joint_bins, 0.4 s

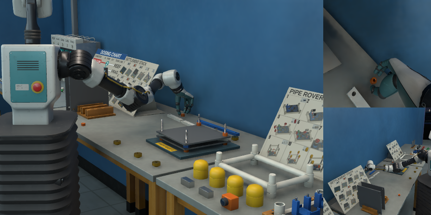R joints 46 41 57 15 -68 26, 560 -644 25, 0 0 -100, 69 -72 0, 36, tips 15 22 124, 24 72 125, 7 72 125, -10 40 66, -21 39 59. Torso joints 240. Base. Camera -1927 -448 615, 97 -3 -22, -3 -100 0

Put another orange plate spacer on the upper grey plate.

127 127 125 128 132 128 94 128 128 128 128 128 128 128 128 128 128 128 128 128 128 128 128 128 128 128
